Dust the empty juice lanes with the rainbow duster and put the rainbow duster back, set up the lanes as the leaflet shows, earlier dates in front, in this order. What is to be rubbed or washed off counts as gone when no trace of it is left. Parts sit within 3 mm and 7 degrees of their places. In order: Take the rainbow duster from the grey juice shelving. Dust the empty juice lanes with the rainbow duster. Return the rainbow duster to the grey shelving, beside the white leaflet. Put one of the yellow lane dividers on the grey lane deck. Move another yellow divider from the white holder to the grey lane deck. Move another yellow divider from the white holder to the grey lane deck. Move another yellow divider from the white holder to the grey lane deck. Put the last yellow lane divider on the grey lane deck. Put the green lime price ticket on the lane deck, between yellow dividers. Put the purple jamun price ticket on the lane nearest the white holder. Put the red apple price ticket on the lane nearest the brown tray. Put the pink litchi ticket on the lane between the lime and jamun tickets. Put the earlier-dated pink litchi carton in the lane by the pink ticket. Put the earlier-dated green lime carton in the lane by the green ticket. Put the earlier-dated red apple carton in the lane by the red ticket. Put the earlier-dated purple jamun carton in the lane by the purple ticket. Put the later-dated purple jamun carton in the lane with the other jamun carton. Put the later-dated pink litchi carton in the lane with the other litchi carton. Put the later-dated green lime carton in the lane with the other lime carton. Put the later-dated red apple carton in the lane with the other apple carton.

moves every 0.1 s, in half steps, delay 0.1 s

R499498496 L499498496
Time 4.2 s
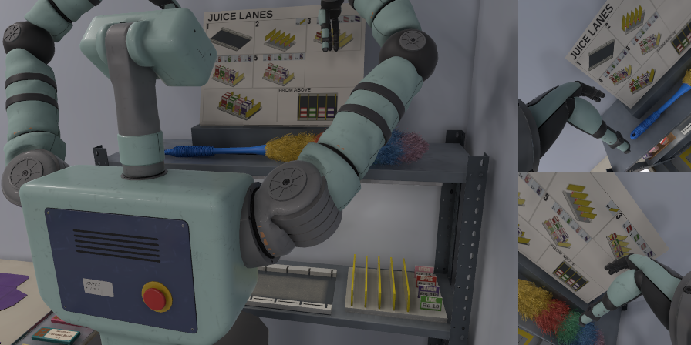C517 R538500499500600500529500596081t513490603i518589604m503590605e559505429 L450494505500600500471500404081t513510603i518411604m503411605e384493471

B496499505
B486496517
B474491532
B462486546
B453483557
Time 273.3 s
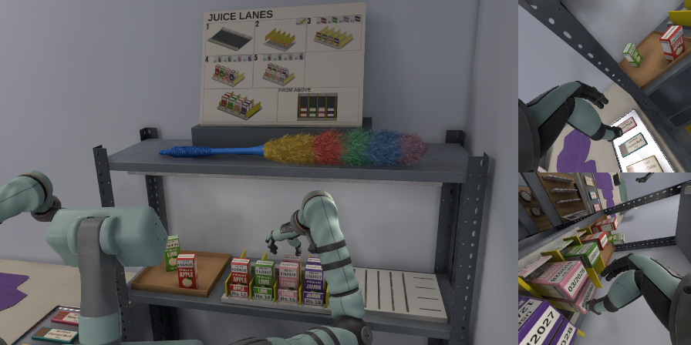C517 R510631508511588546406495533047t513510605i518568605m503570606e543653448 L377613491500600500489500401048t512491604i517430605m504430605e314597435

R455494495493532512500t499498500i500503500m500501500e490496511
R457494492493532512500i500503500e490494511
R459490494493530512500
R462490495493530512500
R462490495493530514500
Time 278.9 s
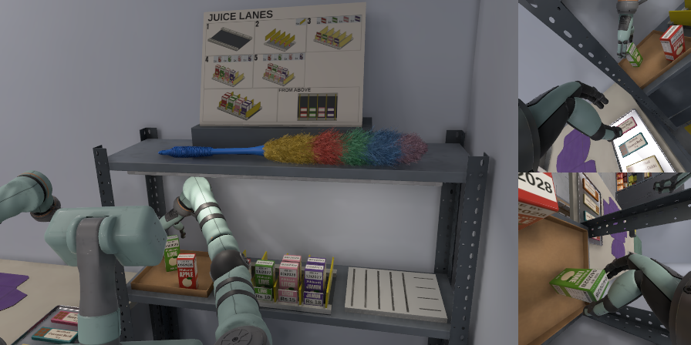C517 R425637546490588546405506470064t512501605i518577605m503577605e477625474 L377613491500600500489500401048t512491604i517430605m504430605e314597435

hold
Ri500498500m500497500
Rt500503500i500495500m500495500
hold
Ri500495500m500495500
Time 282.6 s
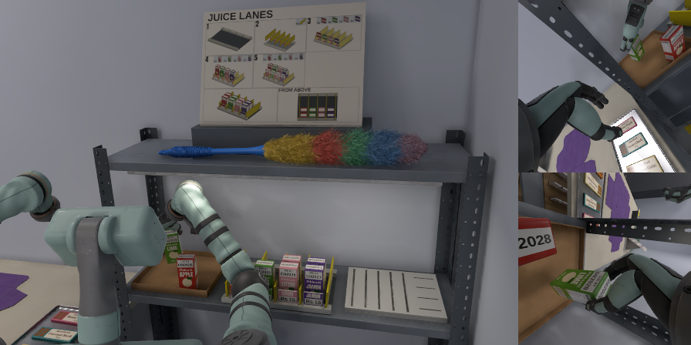C517 R427629536503572569402514490043t513508605i518563605m504563606e488639475 L377613491500600500489500401048t512491604i517430605m504430605e314597435

R574480459518514498500
R588480464515514502500e567528488
R596482470511512503500e568526483
R601484473507512504500e571518478
R599482474505512505500e572512474
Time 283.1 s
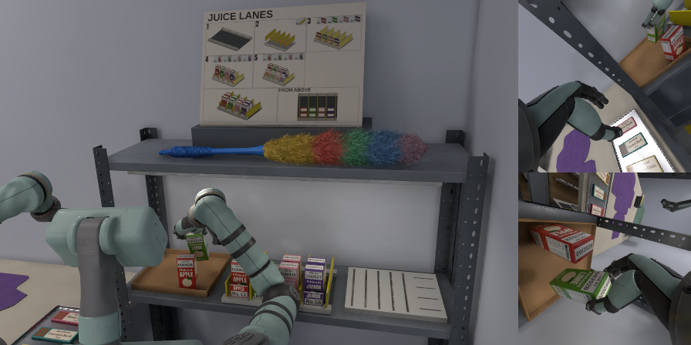C517 R449625527512562578401513504043t512508605i518563605m504563606e506646471 L377613491500600500489500401048t512491604i517430605m504430605e314597435

R592482473505512503500e566510474
R586486473505510503500
R582488474503510503500
R578486475500510502500
R580488472500510502500e550506467
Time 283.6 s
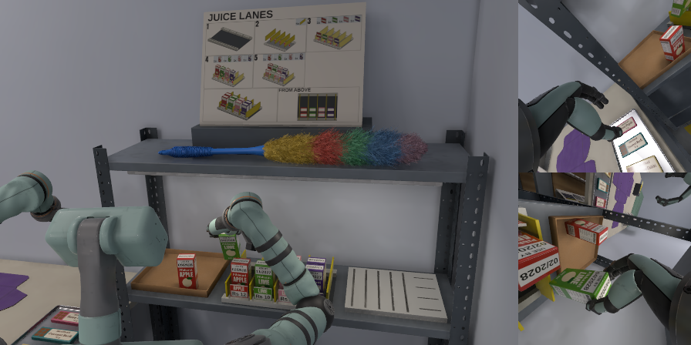C517 R473622520517558579401509515043t512508605i518563605m504563606e525649463 L377613491500600500489500401048t512491604i517430605m504430605e314597435

R581490468501512504500e548510461
R582490465501512504500e551508457
R580492466499512504500e549506457
R563498472495510503500e537504464
R545500481493506504500
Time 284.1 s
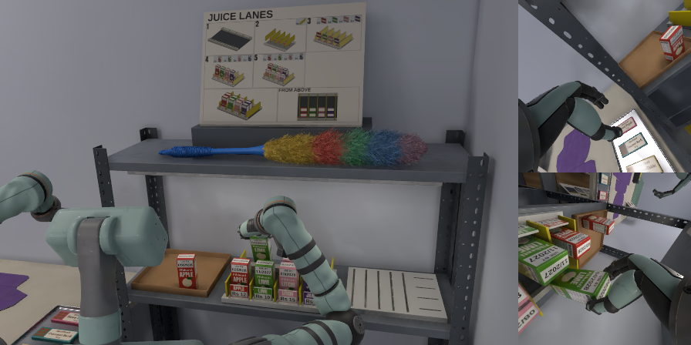C517 R495621511523559578403505524043t512508605i518563605m504563606e540651452 L377613491500600500489500401048t512491604i517430605m504430605e314597435

R524496490
R507496496498502500500
hold
hold
hold
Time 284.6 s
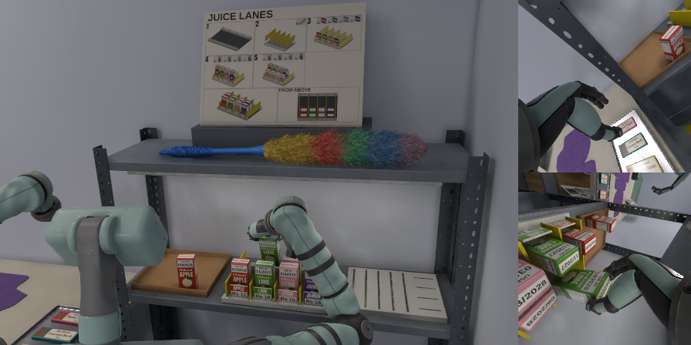C517 R499621510523562575404504526043t512508605i518563605m504563606e544650448 L377613491500600500489500401048t512491604i517430605m504430605e314597435

hold
R498496499
hold
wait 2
R494496501503500497500
R489500505505500495500
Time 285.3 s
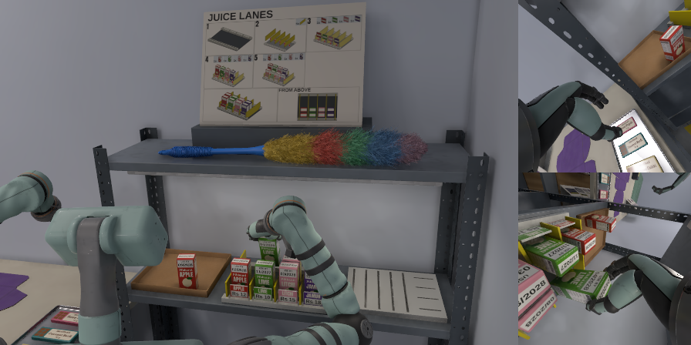C517 R499621510523562575404504526043t512508605i518563605m504563606e544650448 L377613491500600500489500401048t512491604i517430605m504430605e314597435

R493506506494498499500
R499512506481498505500
R502516508473500507500
R502518508471500507500
R502518508471500507500e496484509
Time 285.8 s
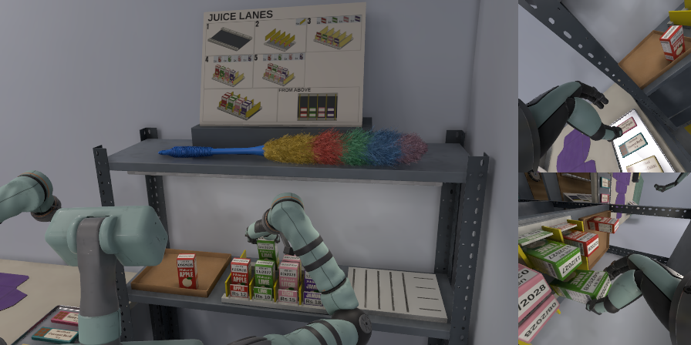C517 R498625512522570568403506525043t512508605i518563605m504563606e543648449 L377613491500600500489500401048t512491604i517430605m504430605e314597435

R504518507471500507500e495486512
R501514506477500506500
R501508504484502504500
R500500500492500502500
R499496496498500500500
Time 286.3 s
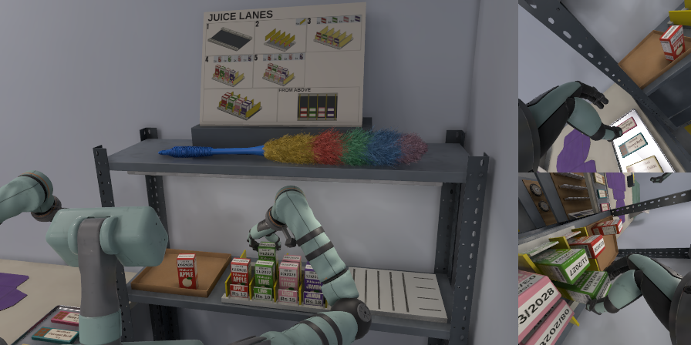C517 R498631514518585549403507524043t512508605i518563605m504563606e543643451 L377613491500600500489500401048t512491604i517430605m504430605e314597435

R501496496
hold
R500498498500500500500t502523496m500491497
R497508497496500501500
R498518492494500501500
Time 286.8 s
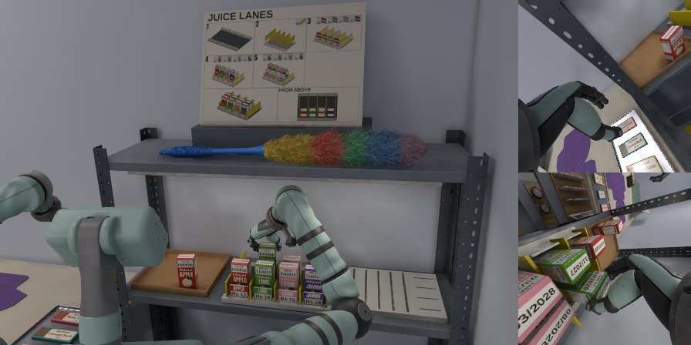C517 R498631514518586548403507524043t512508605i518563605m504563606e543643451 L377613491500600500489500401048t512491604i517430605m504430605e314597435

R500522490494500501500
R498520490494502501500
R499510494
R499500496
hold
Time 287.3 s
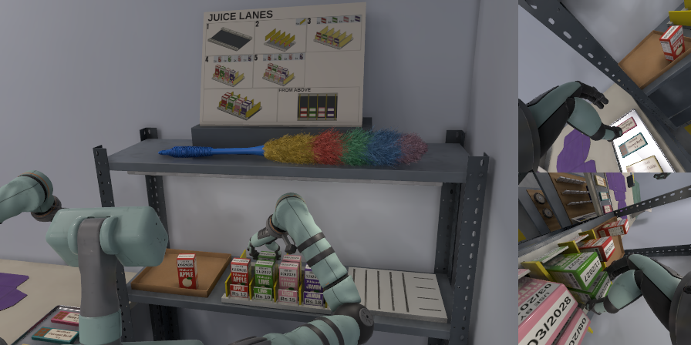C517 R498637513517588543403507524042t513508604i518563605m504563605e544646449 L377613491500600500489500401048t512491604i517430605m504430605e314597435

hold
R500500498500498500500
R500504498500496500500
R500502498
Rt500518498i500489498m500494498
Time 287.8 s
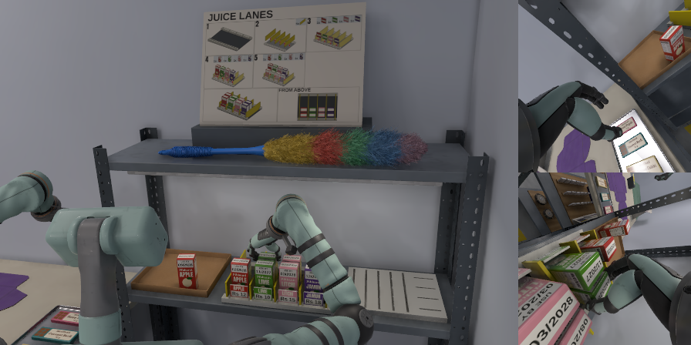C517 R498638513516588544403507523042t513508604i518563605m504563605e544647449 L377613491500600500489500401048t512491604i517430605m504430605e314597435

R499498496t500506500i500496500m500498500
Rt500499500i500501500m500501500
Rt500499500i500501500m500501500
Rt500498500i500502500m500502500
Rt500498500i500502500m500502500
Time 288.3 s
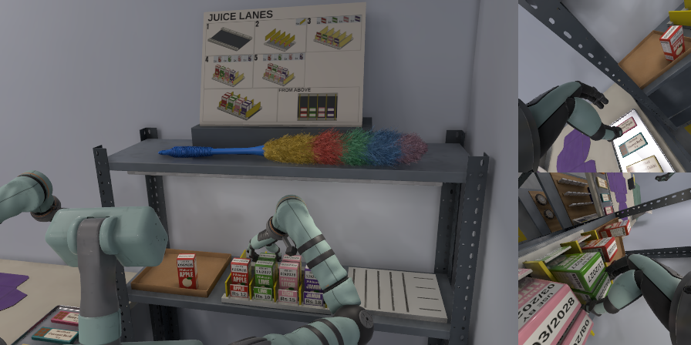C517 R498638512516588544403507523046t512505604i518565606m503564606e544647449 L377613491500600500489500401048t512491604i517430605m504430605e314597435

R500496498t501496500i500507500m500507500
Rt500498500m500507500
Rt500501500
Rt500504500
R500494498
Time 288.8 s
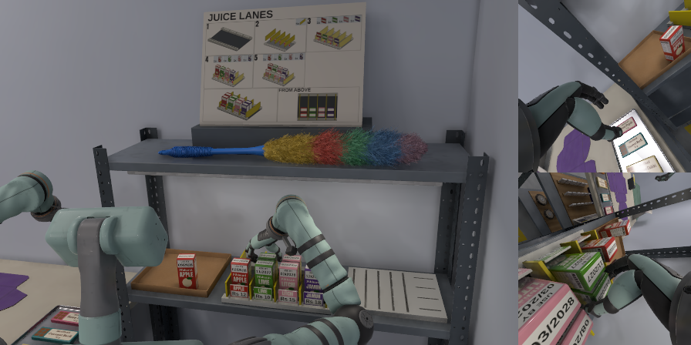C517 R498638513516588544403507523056t513503604i518571606m503572606e544647449 L377613491500600500489500401048t512491604i517430605m504430605e314597435

R500476498
R500460498t500498500i500504500m500504500
R489464499502498501500t500494500i500506500m500506500e488484517
R475478500507498502500t500495500e480502519
R459490502509496502500e476510520
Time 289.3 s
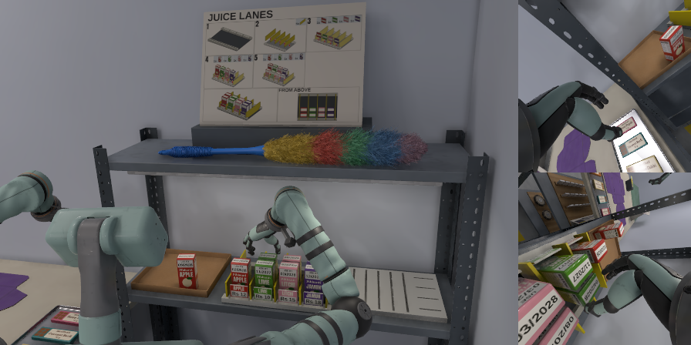C517 R496632513515588545403506522061t513502605i518576606m503576606e544643451 L377613491500600500489500401048t512491604i517430605m504430605e314597435

R445494501511496501500e471514524
R430496501510494500500e463514532
R419494499510492500500e455508536
R411492499508490498500e450504539
R406490496508490498500e444500541
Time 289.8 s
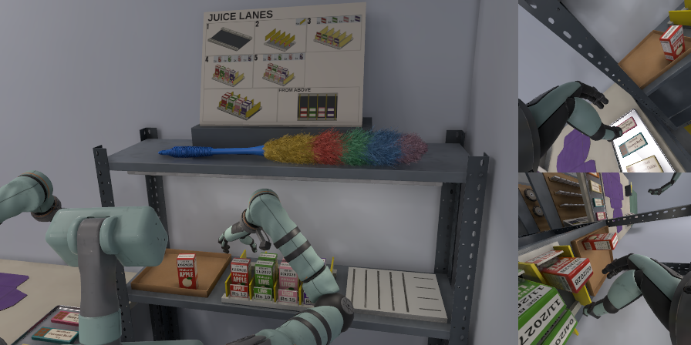C517 R478631514513584553402504517064t513501605i518577606m503578606e535645458 L377613491500600500489500401048t512491604i517430605m504430605e314597435

R406492494508490498500e441498537
R408492496505490497500e438494534
R413492497503490497500e436492532
R417494498503492495500e437492530
R430498499501492496500e442492525
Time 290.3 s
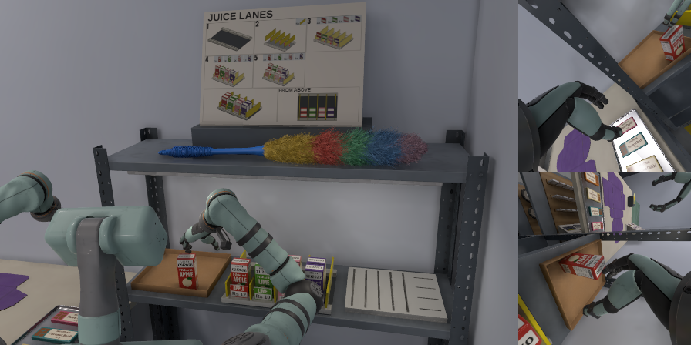C517 R452630514511581558401508508064t513501605i518577606m503578606e519642468 L377613491500600500489500401048t512491604i517430605m504430605e314597435

R444500499501494496500e452496516
R469500499501496498500
hold
hold
hold
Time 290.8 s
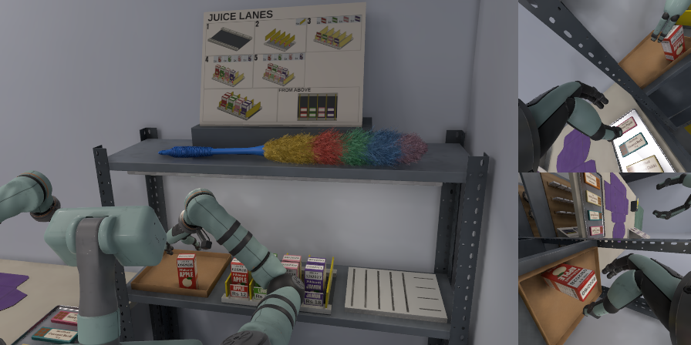C517 R442630514511580559401511505064t513501605i518577606m503578606e509640472 L377613491500600500489500401048t512491604i517430605m504430605e314597435

hold
hold
R501512498
R503526497498500500500
R503530497
R503526497
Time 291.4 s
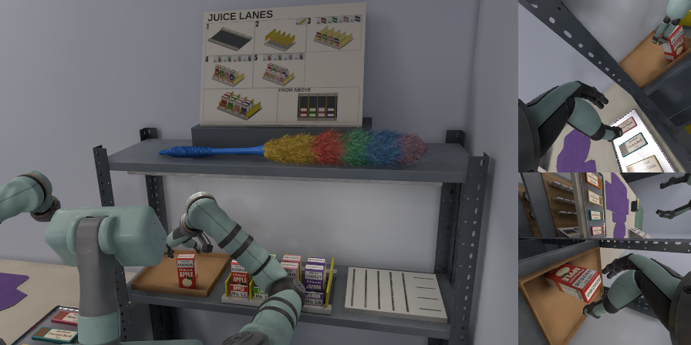C517 R442633514511580558401510504064t513501605i518577606m503578606e510643471 L377613491500600500489500401048t512491604i517430605m504430605e314597435

R501514498
R501502498
hold
Rt500503500i500499500m500498500
Rt500505500i500497500m500495500
hold
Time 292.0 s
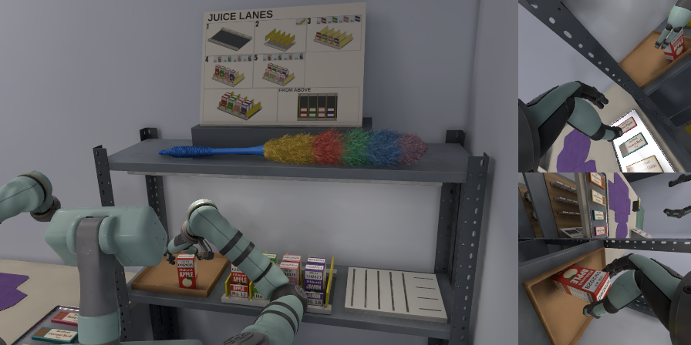C517 R442637514511581558401510504064t513501605i518577606m503578606e511646470 L377613491500600500489500401048t512491604i517430605m504430605e314597435

Rt500505500i500497500m500495500
Rt500505500i500497500m500495500
Ri500497500m500495500
Rt500504500i500497500m500495500
Rt500504500i500497500m500495500
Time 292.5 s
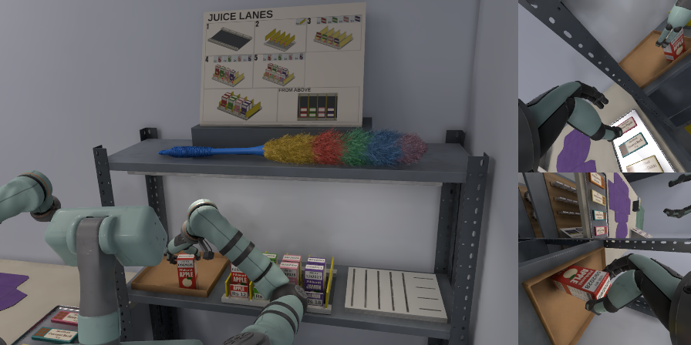C517 R442637514511581558401510504051t513508605i518573606m503570606e511646470 L377613491500600500489500401048t512491604i517430605m504430605e314597435

Rt500504500i500496500m500495500
Rt500499500m500500499
Ri500496500
Ri500496500
Rt500504500i500498500m500498500
Rt500514499i500494499m500495500
Rt501522497i500489498m500493499
Rt501523496i500486498m500492499
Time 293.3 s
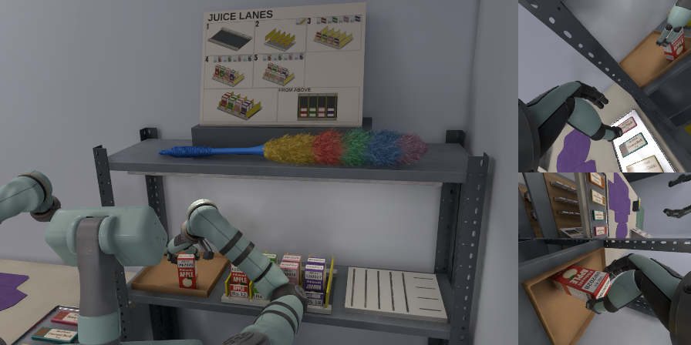C517 R442637514511581558401510504045t513510605i518568606m503567605e511646470 L377613491500600500489500401048t512491604i517430605m504430605e314597435

Rt501523495i499485497m500491498
Rm500490498
hold
hold
R501478498
R503460497500502500500
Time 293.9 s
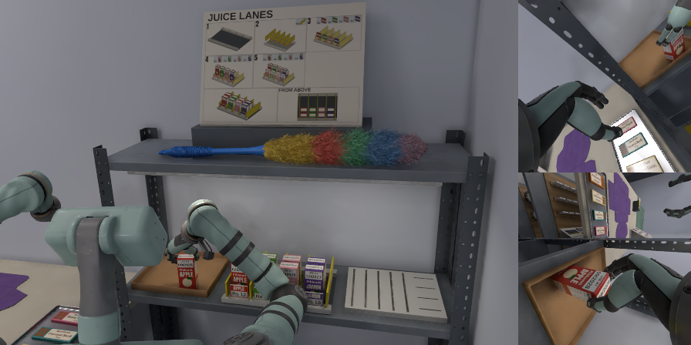C517 R442637514511581558401511504043t513511604i517567605m503566605e511646470 L377613491500600500489500401048t512491604i517430605m504430605e314597435

R509458496502502500500
R517462496506504499500
R540466494512506499500e519494495
R561468495518510498500e536504487
R578466497520512497500e549502480
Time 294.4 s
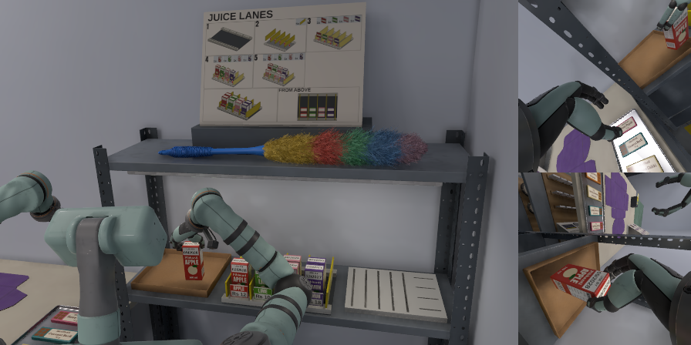C517 R449627514514577563401511509043t513511604i517567605m503566605e514639470 L377613491500600500489500401048t512491604i517430605m504430605e314597435

R586466499521512495500e554504476
R584472500519512495500e550508475
R578478499516512498500e545512474
R571484497514510499500e540516472
R567490496512508497500e536520472
